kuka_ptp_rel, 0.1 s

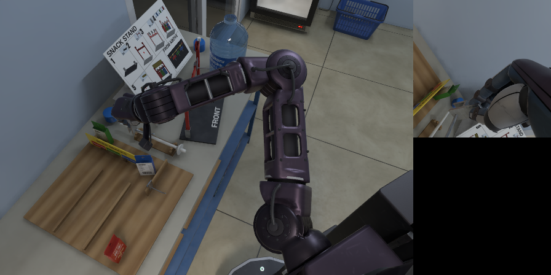R joints 54 132 -49 120 71 -68 47, 241 -566 380, -14 -31 -94, 68 -72 14, 0, tips 13 33 104, 19 44 106, 4 44 105, -8 34 48, -18 34 44. Torso joints 675. Base. Camera 291 -77 962, -28 -50 -82, -88 48 0

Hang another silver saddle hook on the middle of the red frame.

PTP_REL {A1 -0.04, A2 -0.09, A3 -0.03, A4 -0.12, A5 -0.03, A6 0.03, A7 -0.04}
SET_base({forward -12.8, left -10.5, turn_left 0.01})
